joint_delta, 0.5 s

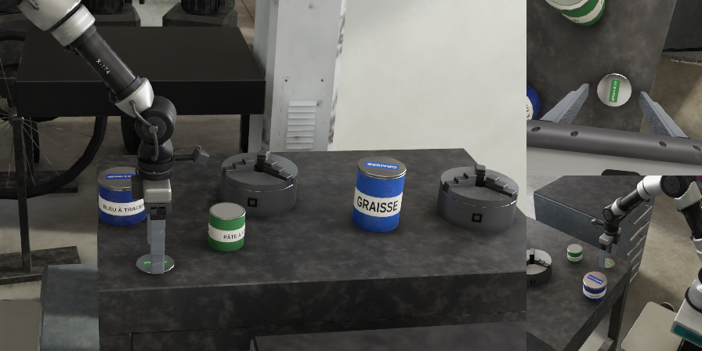R joints 7 36 -1 103 1 40 -9, 510 -70 30, 0 0 -100, 0 -100 0, 100. Torso joints 245. Camera 417 -1531 900, 18 88 -43, 98 -17 6

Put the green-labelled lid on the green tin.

R501518501502501479499500
